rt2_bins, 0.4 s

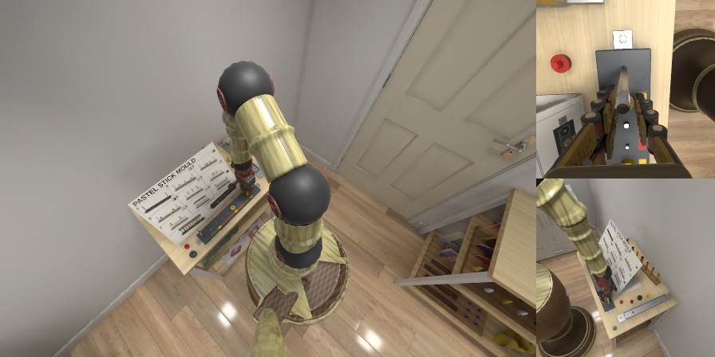R 403 -130 835, 0 0 -100, -100 -1 0, 21. Base. Camera 21 140 1754, 34 -38 -86, -75 -67 0

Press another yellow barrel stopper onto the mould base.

0 128 128 124 128 128 128 255 128 128 128
